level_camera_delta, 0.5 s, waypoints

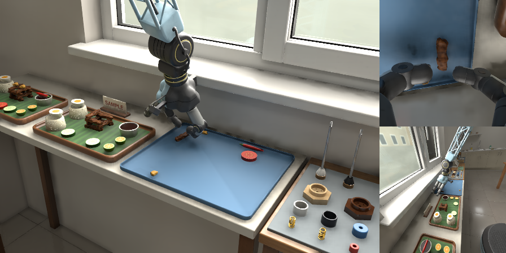R -8 504 976, 12 95 29, -72 -12 68, 26, tips 0 -26 158, 30 124 157, 0 24 160, -30 123 159. Camera 1336, 1 45 89, 100 -2 0

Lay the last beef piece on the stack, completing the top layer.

R499517501500498500490t500505500i500500500m500495500r500502498
